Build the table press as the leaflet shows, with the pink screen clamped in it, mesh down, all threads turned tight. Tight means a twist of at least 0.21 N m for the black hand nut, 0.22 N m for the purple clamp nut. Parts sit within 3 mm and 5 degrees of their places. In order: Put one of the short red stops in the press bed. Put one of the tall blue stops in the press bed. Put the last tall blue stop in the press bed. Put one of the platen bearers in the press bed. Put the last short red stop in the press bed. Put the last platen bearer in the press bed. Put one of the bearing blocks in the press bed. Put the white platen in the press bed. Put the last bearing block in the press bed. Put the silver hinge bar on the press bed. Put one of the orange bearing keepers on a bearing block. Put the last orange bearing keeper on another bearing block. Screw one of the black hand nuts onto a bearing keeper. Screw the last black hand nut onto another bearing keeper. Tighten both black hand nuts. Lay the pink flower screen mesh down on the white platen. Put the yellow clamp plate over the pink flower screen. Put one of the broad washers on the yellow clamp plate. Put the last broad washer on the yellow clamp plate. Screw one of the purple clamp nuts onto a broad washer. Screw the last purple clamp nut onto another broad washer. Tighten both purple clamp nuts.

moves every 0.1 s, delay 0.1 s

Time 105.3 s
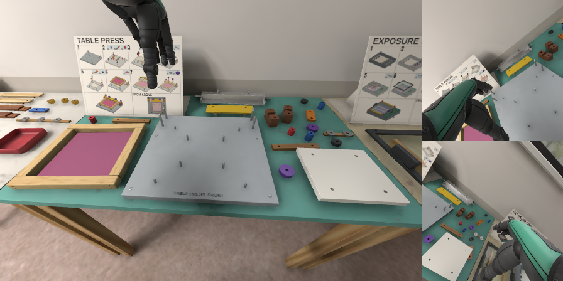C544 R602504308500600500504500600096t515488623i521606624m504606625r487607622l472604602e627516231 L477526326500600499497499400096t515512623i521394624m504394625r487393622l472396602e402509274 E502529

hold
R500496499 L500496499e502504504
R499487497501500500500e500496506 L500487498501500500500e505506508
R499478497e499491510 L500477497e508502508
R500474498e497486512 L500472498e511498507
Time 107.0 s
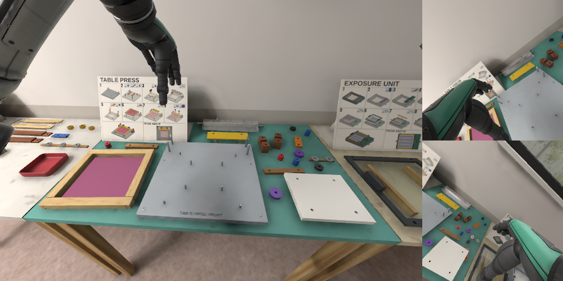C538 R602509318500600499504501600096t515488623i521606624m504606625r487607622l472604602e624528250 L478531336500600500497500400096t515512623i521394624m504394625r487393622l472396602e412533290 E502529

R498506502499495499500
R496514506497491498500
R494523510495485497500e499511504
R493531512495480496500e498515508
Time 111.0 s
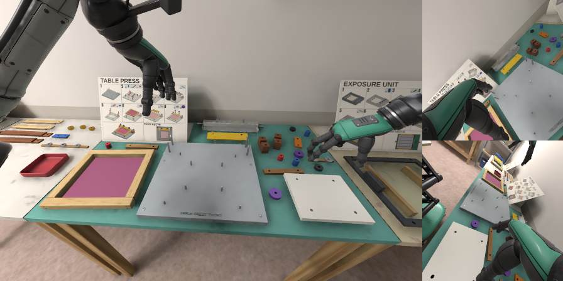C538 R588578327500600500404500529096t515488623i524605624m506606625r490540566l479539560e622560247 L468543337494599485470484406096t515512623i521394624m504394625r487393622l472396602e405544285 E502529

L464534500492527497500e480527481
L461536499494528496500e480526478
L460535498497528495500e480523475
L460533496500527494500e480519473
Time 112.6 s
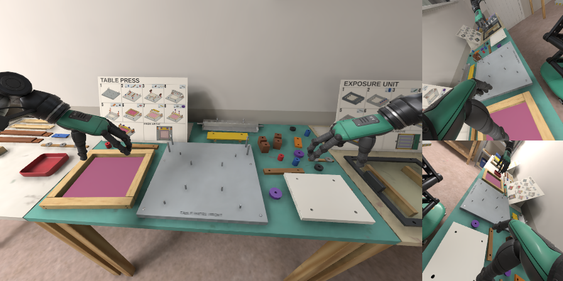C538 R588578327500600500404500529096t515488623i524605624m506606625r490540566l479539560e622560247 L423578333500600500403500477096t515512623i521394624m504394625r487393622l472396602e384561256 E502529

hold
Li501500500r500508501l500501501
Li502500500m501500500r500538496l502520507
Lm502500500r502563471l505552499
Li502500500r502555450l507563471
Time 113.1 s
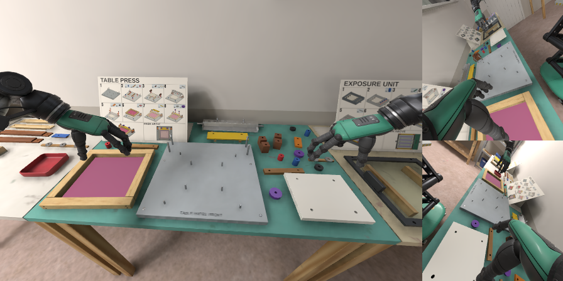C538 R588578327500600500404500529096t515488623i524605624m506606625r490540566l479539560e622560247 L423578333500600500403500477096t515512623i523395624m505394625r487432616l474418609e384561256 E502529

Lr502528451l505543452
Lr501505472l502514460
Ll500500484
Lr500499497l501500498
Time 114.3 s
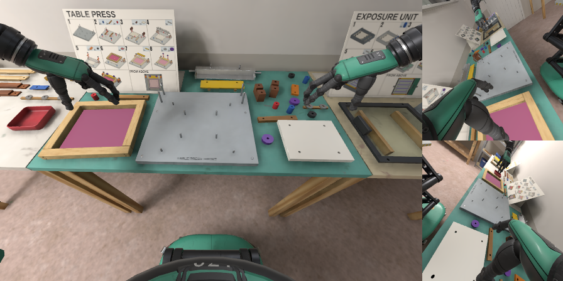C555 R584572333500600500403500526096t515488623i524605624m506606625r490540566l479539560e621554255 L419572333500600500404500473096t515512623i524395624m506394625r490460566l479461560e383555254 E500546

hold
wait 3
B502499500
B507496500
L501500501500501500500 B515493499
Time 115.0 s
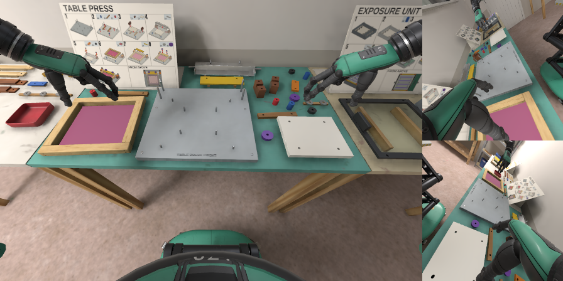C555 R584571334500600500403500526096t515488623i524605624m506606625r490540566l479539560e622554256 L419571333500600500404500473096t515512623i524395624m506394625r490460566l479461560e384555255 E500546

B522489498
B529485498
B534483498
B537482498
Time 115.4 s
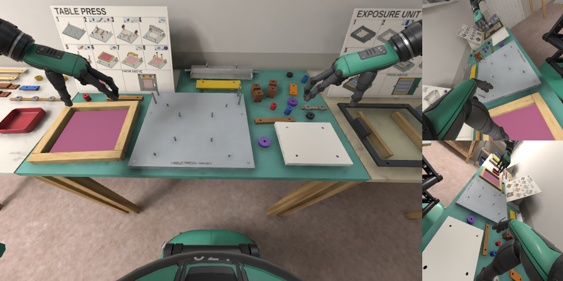C555 R584571334500600500403500526096t515488623i524605624m506606625r490540566l479539560e622554257 L419572333500600500403500474096t515512623i524395624m506394625r490460566l479461560e384555257 E500546

B537481497
L499500499 B537481498
B534483498
B530485498
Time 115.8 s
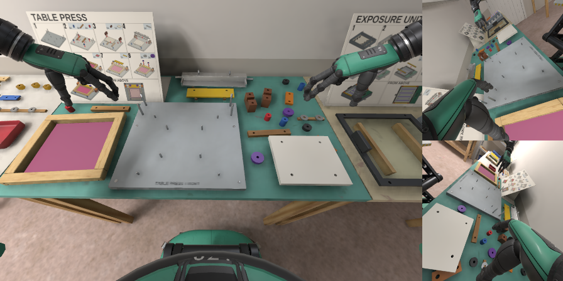C555 R584572334500600500403500526096t515488623i524605624m506606625r490540566l479539560e622554257 L419572333500600500403500474096t515512623i524395624m506394625r490460566l479461560e384555256 E500546

B524488498
B517492499
B508496499
hold
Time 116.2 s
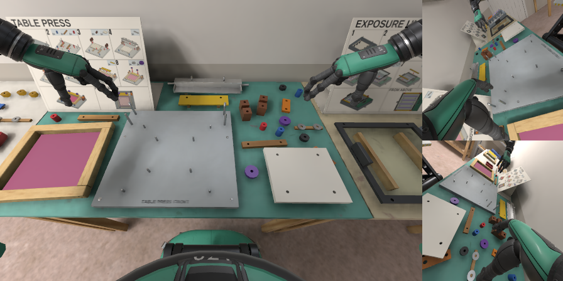C556 R584572333500600500403500526096t515488623i524605624m506606625r490540566l479539560e621554255 L419572333500600499403500474096t515512623i524395624m506394625r490460566l479461560e383555254 E500546

hold
hold
hold
R483509503500496500500t500501500i500497501m500499500
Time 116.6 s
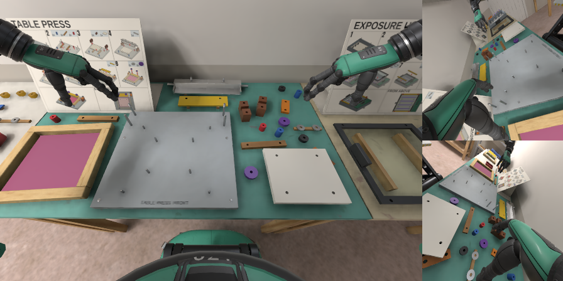C555 R584571334500600500403500526096t515488623i524605624m506606625r490540566l479539560e621554256 L419572333500600500403500474096t515512623i524395624m506394625r490460566l479461560e383555255 E500546

R464518505500493500500t500506501i500490501m500493500
R448525506500490500500t500512501i500486501m500488500
R442528508500488500500t500514501i500488500m500488500
R440531508500487500500t500512500i500490500m500488500
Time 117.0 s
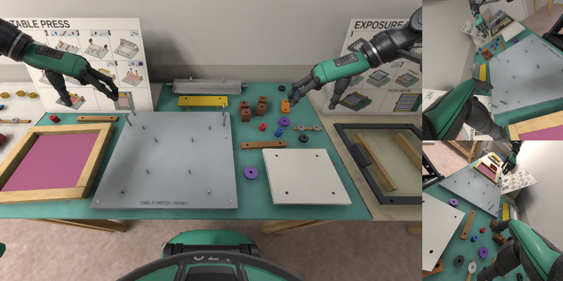C555 R568580336500600500401500515084t515496624i524593626m506597625r490540566l479539560e614561263 L419572333500600500403500474096t515512623i524395624m506394625r490460566l479461560e383555255 E500546

R445531507500488500500t500511500i500489500m500488500
R463530504501492500500t500513500i500489500m500488500
R483528502t500513500i500489500m500488500
R496518500t500511500i500495500m500489500
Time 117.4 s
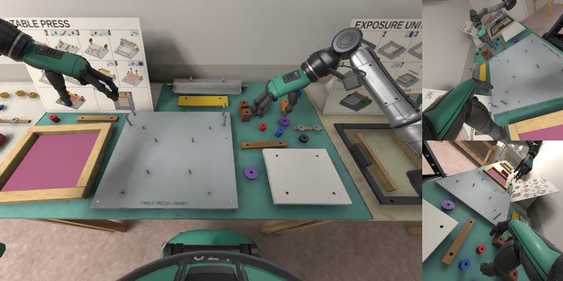C555 R549593338501600500400501500055t515511624i524580626m506583625r490540566l479539560e605568269 L419572333500600500403500474096t515512623i524395624m506394625r490460566l479461560e383555254 E500546

Rt500503500i500495500m500495500
Rt500502500i500497500m501496500
hold
Rt500510499i499495499m500494499r500500498l500500498
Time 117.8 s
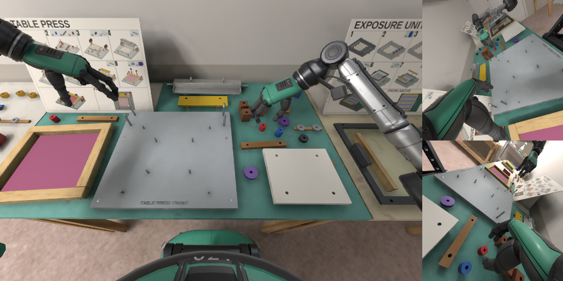C555 R549596338500600500400500500041t515518624i524574626m506575625r490540566l479539560e605568269 L419572333500600500403500474096t515512623i524395624m506394625r490460566l479461560e383555255 E500546

R500500500t499500500i500499500m500499500r500500499l501500500
Rt500501500
Rt500497500r500500501l500500501
Ri500501500
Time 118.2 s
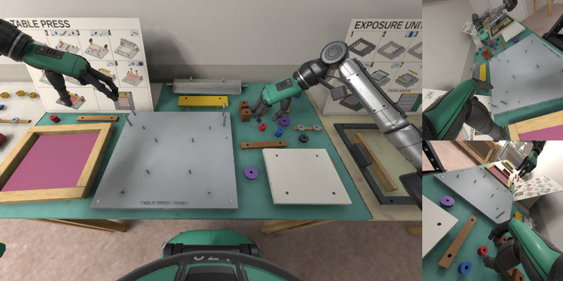C555 R549596338500600500400500500037t515521624i524573626m506573625r490540566l479539559e605568269 L419572333500600500403500474096t515512623i524395624m506394625r490460566l479461560e383555254 E500546

hold
hold
Re505492500
Re509486501
Re509486501
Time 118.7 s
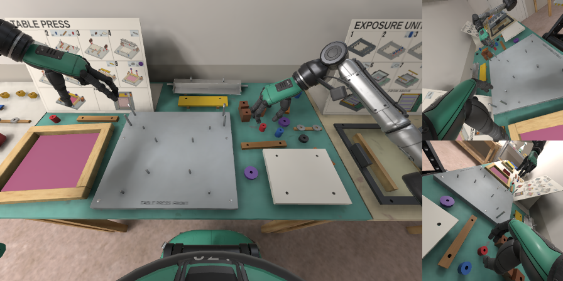C555 R548596338500600500400500500038t515520624i524573625m506573625r490540566l478539560e607565269 L419572333500600500403500474096t515512623i524395624m506394625r490460566l479461560e383555254 E500546

hold
hold
R500509500500500501500
R501519500
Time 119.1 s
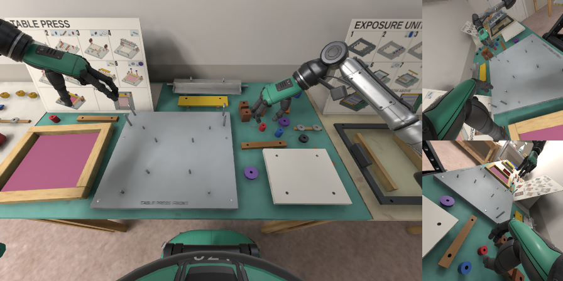C555 R549597338500600500400500500038t515520624i524573625m506573625r490540566l478539560e608564269 L419572333500600500403500474096t515512623i524395624m506394625r490460566l479461560e383555255 E500546

R501524500499500501500
R501522501
R500514500
hold
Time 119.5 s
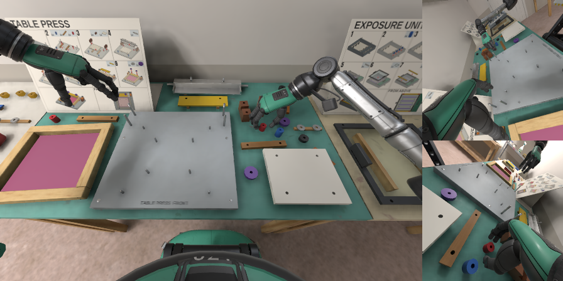C555 R549606338499600499400499500038t515520624i524573625m506573625r490540566l478539560e607567267 L419572333500600500403500474096t515512623i524395624m506394625r490460566l479461560e383555254 E500546

hold
hold
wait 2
Rt500505500i500494500m500494500
Rt500511500i500489500m500489500
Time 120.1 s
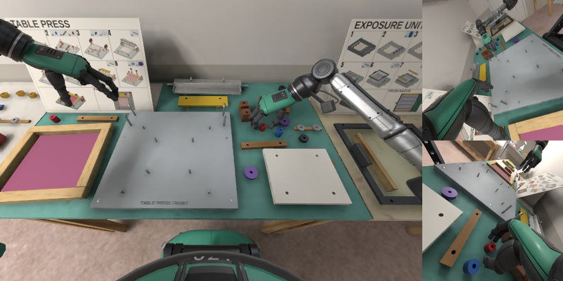C555 R549606338499600499400499500036t515521624i524572626m507572625r490540566l478539560e607567267 L419572333500600500403500474096t515512623i524395624m506394625r490460566l479461560e383555254 E500546

Rt500511500i500488500m500488500
Rt500510500i500494500m500495500
Rt500503500i500495500m500495500
Rt500503499i500497499m500497499
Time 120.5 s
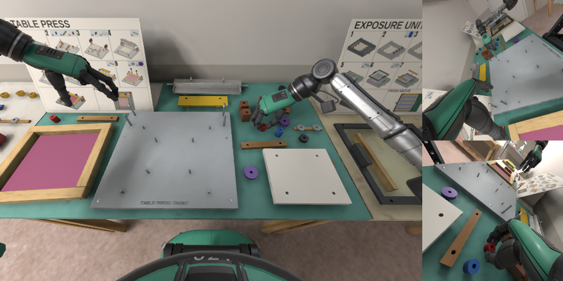C555 R549606338499600499400499500016t515531625i524562626m507563626r490540566l478539560e607567267 L419572333500600500403500474096t515512623i524395624m506394625r490460566l479461560e383555254 E500546

Rt502515495i498490497m499490496r500501498l501500498
Rt503527489i498486494m499486493r500500497
Rm499487494l501500497
Rt503526490i498486495m499487494r500500497
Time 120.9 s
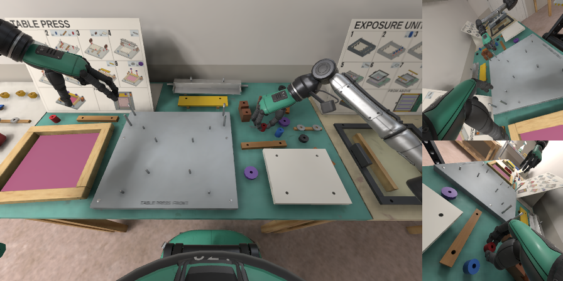C555 R549606338499600499400499500012t515533623i524559625m506560625r490540564l479539557e607567267 L419572333500600500403500474096t515512623i524395624m506394625r490460566l479461560e383555254 E500546

Rt503525490r500500497l501500497
Rt503523491i497487496r500500497
Rt502522492i497488496m500489495r500500497l500500498
Rt502519493i497489496m501490496r500500497l500500498
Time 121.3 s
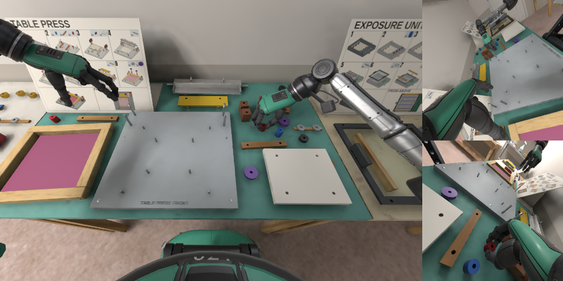C555 R549606338499600499400499500011t515533624i525559626m505559625r490540560l479539555e607567267 L419572333500600500403500474096t515512623i524395624m506394625r490460566l479461560e383555254 E500546

Rt502517494i497490496m501491496l500500498
Rt501516495m501492497r500501498l500501498
Rt501514496i498491497m500492497
Rm500493497
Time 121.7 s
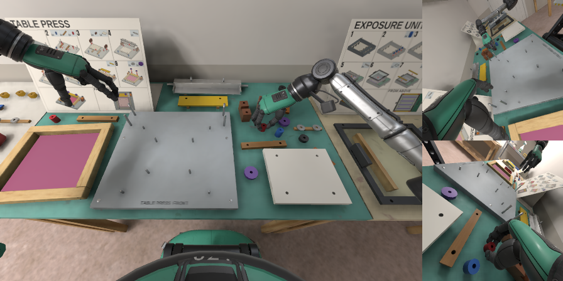C555 R549606338499600499400499500012t515532624i524559625m506559625r491540558l479540552e607567267 L419572333500600500403500474096t515512623i524395624m506394625r490460566l479461560e383555254 E500546

R498492499t501514496i498492497r499501499l500501499
R495479496t501513496m500494497
R484473488i498493497l500501499
R467478476i498493498r500501499l500501499
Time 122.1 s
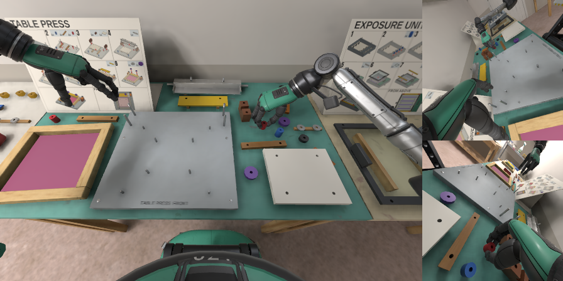C555 R546599336499600500400499500013t515532624i524559625m506559625r490541557l478541551e608566268 L419572333500600500403500474096t515512623i524395624m506394625r490460566l479461560e383555254 E500546

R453486470t501514495e497501502
R446489472t501516495i498491497m499493497r500502499
R444489485500499500500
R443489501m500492497
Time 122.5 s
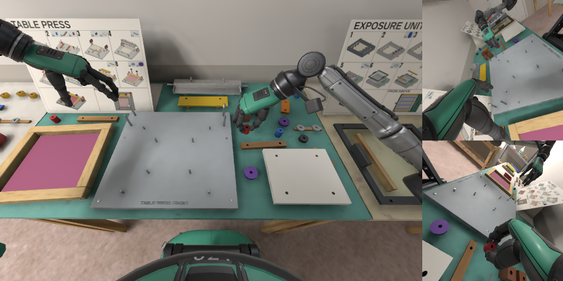C555 R525594327500600500400500500012t515532624i524560625m506560625r490543556l478542551e603567272 L419572333500600500403500474096t515512623i524395624m506394625r490460566l479461560e383555255 E500546

R445489514t501516495
R450490521500500500500
R462497520
R477509513
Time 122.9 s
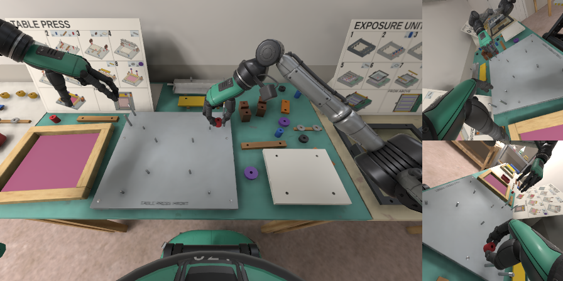C555 R504591333500600499400500499012t515532624i524560625m507560625r490543556l478542551e587567284 L419572333500600500403500474096t515512623i524395624m506394625r490460566l479461560e383555254 E500546

R491514506
hold
hold
hold
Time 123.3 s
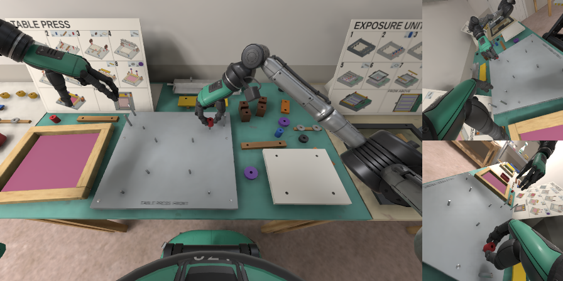C555 R502594335500600499400500500012t515532624i524560625m507560625r490543556l478542551e584568284 L419572333500600500403500474096t515512623i524395624m506394625r490460566l479461560e383555255 E500546

R500500500t502515495
hold
hold
hold
R499504501501500502500
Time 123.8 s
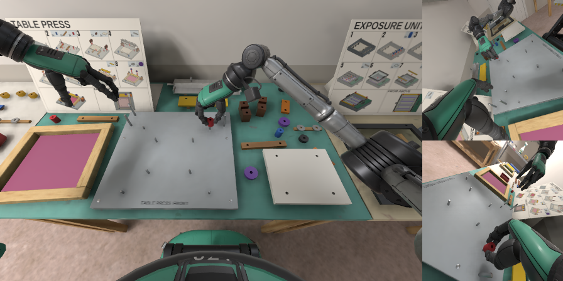C555 R502594335500600499400500500012t515532624i524560625m507559625r490543556l478542551e584568284 L419572333500600500403500474096t515512623i524395624m506394625r490460566l479461560e383555255 E500546

R499508501502500503500
R500508501502500503500
R500506500
R500505500
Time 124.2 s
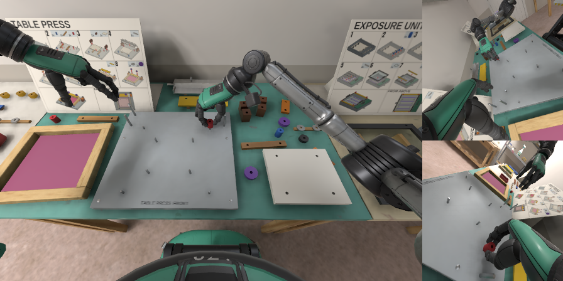C555 R501597335496600502400496500012t515532624i524560625m507559625r490543556l478542551e585570282 L419572333500600500403500474096t515512623i524395624m506394625r490460566l479461560e383555254 E500546

R500505499
R500503500
hold
hold
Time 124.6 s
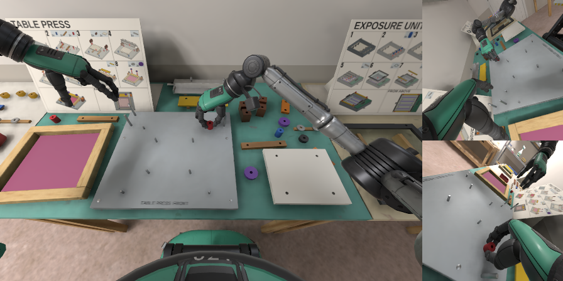C555 R501599335496600502400496500012t515532624i524560625m507559625r490543556l478542551e585571282 L419572333500600500403500474096t515512623i524395624m506394625r490460566l479461560e383555255 E500546

hold
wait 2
R500504499
R500508499
R500507500
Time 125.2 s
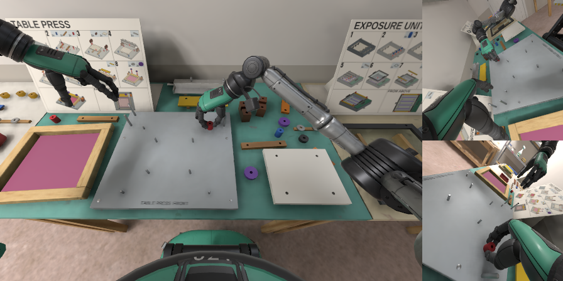C555 R501601335496600502400496500012t515532624i524560625m507559625r490543556l478542551e585572282 L419572333500600500403500474096t515512623i524395624m506394625r490460566l479461560e383555255 E500546

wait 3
Rt500508498i499496499m500496499
Rt500501500i500499500m500499500
Rt500499500i500501500m500501500
R500501500t500498500i500502500m500502500
Rt500498500i500502500m500503500
Rt500498500i500503500m500503500
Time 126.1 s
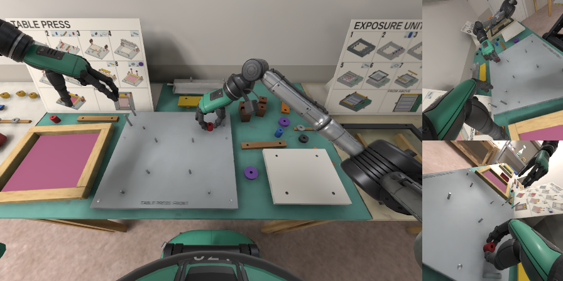C555 R501601335496600502400496500017t515530624i524562626m507561626r490543556l478542551e585572281 L419572333500600500403500474096t515512623i524395624m506394625r490460566l479461560e383555255 E500546

Rt500492500i499510499m500510499r500498504l500499503
Rr500499503
Rt500495500i499507500m500507500r500498507l501498506
Rr500500504l500499503
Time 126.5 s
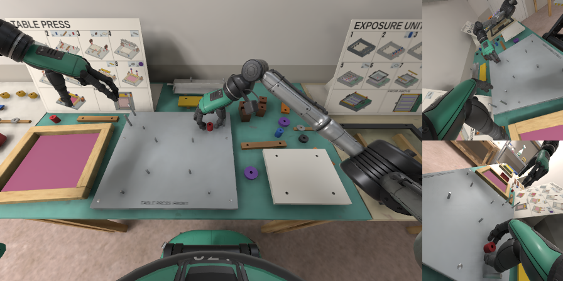C555 R501602335496600502400496500033t515523624i524571625m507570625r490542559l478541553e585572281 L419572333500600500403500474096t515512623i524395624m506394625r490460566l479461560e383555255 E500546

Rr500500504
Ri500499500r500500502l500500502
Rr500500502
Rr500500502
R500491499r500500502l501500502
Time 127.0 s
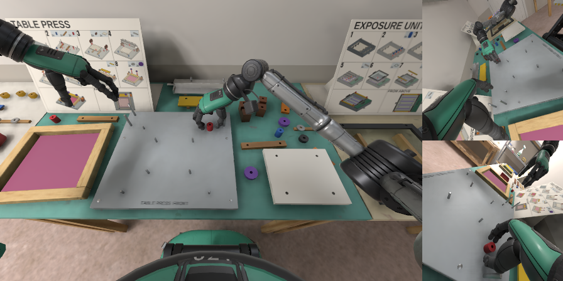C555 R501602335496600502400496500034t515522624i523571625m507572626r490541564l478540558e585572281 L419572333500600500403500474096t515512623i524395624m506394625r490460566l479461560e383555255 E500546

R500475500r500499501
R505462503500504499500r500499501
R513457507500511499500
R524465512500519499500l500499501
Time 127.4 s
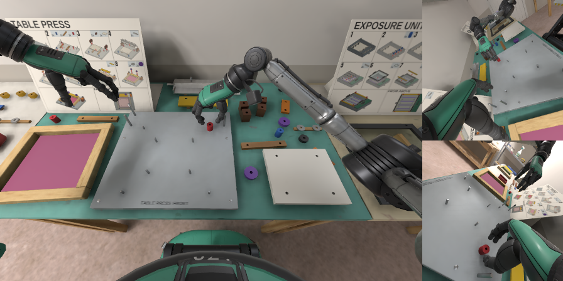C555 R503590336497600502400497504034t515522624i523571625m507572626r490540566l479540559e587567284 L419572333500600500403500474096t515512623i524395624m506394625r490460566l479461560e383555254 E500546

R533480516500526498500e524488494
R537492519500530498500
R538498520501531498500
R538499520502531498500
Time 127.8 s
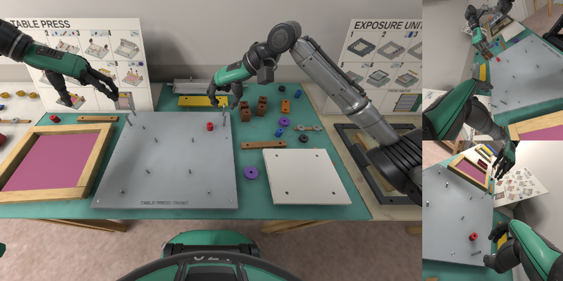C555 R516582343500600503409499541034t515522624i523571625m507572626r490540566l479539560e596563280 L419572333500600500403500474096t515512623i524395624m506394625r490460566l479461560e383555254 E500546

R538500520502531498500
R538500520502531498500
R538500520503531498500
R538500520503532499500
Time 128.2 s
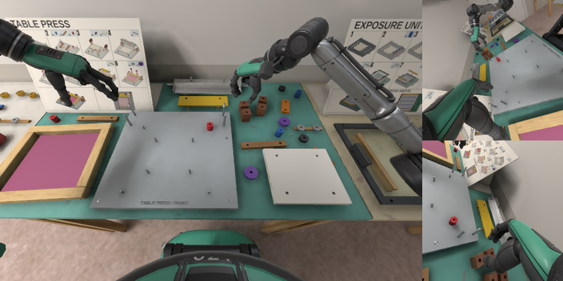C555 R532583352505600504436500577034t515522624i523571625m507572626r490540566l479539560e603562275 L419572333500600500403500474096t515512623i524395624m506394625r490460566l479461560e383555255 E500546

R538500520503532499500
R537500520504531499500
R538500520504531498500
R538500520504531498500
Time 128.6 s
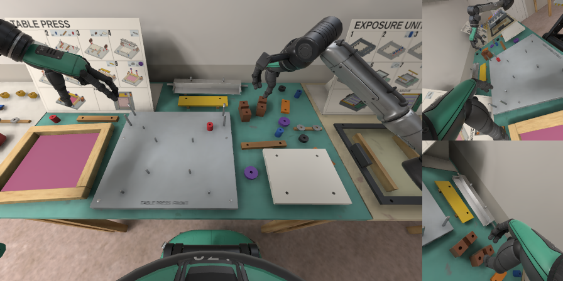C555 R548583360508599507476495597034t515522624i523571625m507572626r490540566l479539560e604562274 L419572333500600500403500474096t515512623i524395624m506394625r490460566l479461560e383555255 E500546

R538499520505531499500
R538500520505531499500
R538500520505531499500
R537500521506531499500e490497511
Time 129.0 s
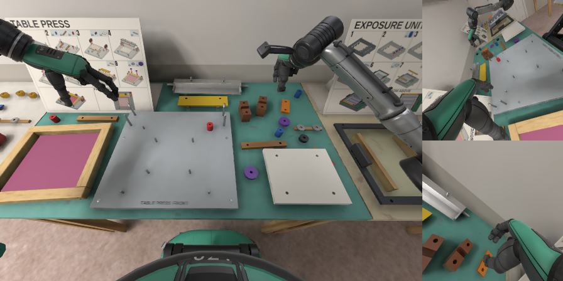C555 R565583369512599508521489597034t515522624i523571625m507572626r490540566l479539560e602562276 L419572333500600500403500474096t515512623i524395624m506394625r490460566l479461560e383555255 E500546

R537500521506531499500e488496513
R537500520506531499500e485496514
R538501520506531500500e483496516
R536506520507530500500e481496516
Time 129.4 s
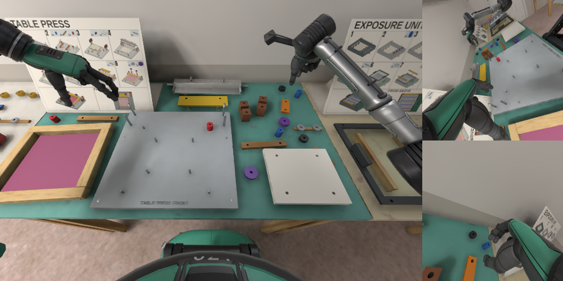C555 R581583378517598510561482577034t515522624i523571625m507572626r490540566l479539560e597560281 L419572333500600500403500474096t515512623i524395624m506394625r490460566l479461560e383555254 E500546

R533517518506528500500
R525525514505521499500
R513530507503511499500
R503524502
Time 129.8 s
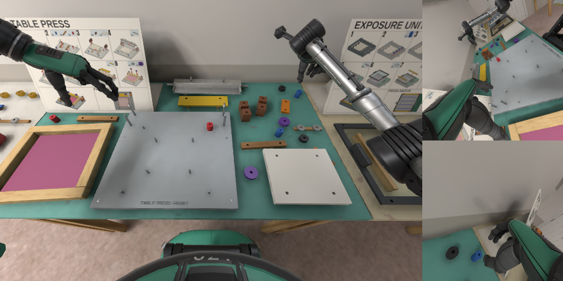C555 R594590384520597511584477550034t515522624i523571625m507572626r490540566l479539560e590561285 L419572333500600500403500474096t515512623i524395624m506394625r490460566l479461560e383555254 E500546

R500513499
R499503499
hold
hold
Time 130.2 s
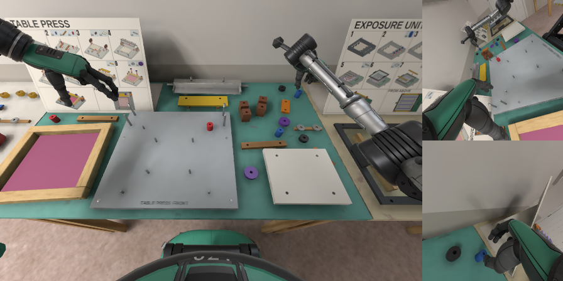C555 R594595384521597512584476549034t515522624i523571625m507572626r490540566l479539560e589562285 L419572333500600500403500474096t515512623i524395624m506394625r490460566l479461560e383555255 E500546

hold
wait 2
R499510498
R498520497500501500500
R498524498
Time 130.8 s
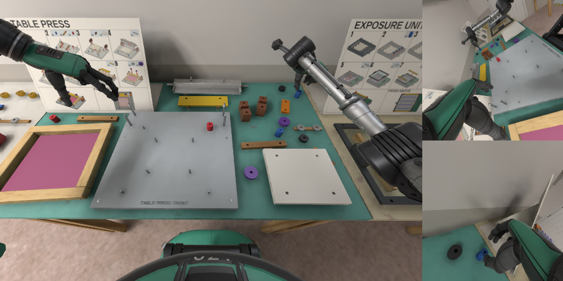C555 R594599384521597511584476548034t515522624i523571625m507572626r490540566l479539560e589564285 L419572333500600500403500474096t515512623i524395624m506394625r490460566l479461560e383555255 E500546

R499521499
R500513499
hold
hold
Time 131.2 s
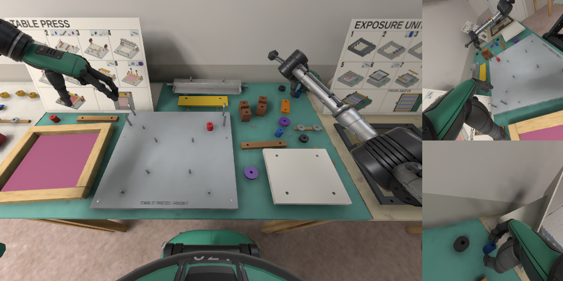C555 R593605383521597511584476548034t515522624i523571625m507572626r490540566l479539560e588566284 L419572333500600500403500474096t515512623i524395624m506394625r490460566l479461560e383555254 E500546

hold
Rt500505500i500494500m500494500
Rt500511500i500489500m500488500
Rt500511500i500489500m500488500
Rt500504499i500498499m500497499l500500499
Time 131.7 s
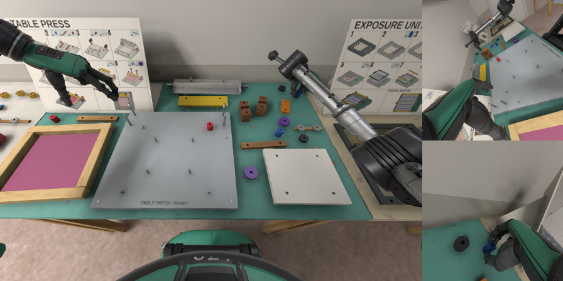C555 R593605383521597511584476548017t515530624i524562626m507562626r490540566l479539560e588566284 L419572333500600500403500474096t515512623i524395624m506394625r490460566l479461560e383555254 E500546

Rt501513496i499495498m499494497r500500498l501501498
Rt502523491i498490496m499490494r500500497l501500497
Rt503526490i498487496m499487494l501501497
Rt503525489i498487495r500500497
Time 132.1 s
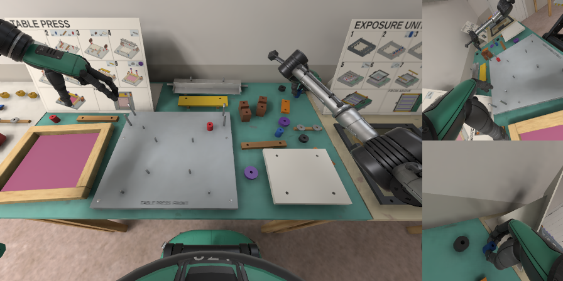C555 R593605383521597511584476548013t515534623i523561625m506561624r490540564l479539557e588566284 L419572333500600500403500474096t515512623i524395624m506394625r490460566l479461560e383555254 E500546

Rt503526489i498486495m500487494r500500497l501500497
Rt503527489i498485495m500486494l500500498
Rr500500497l500500498
Rt503528488l500500498
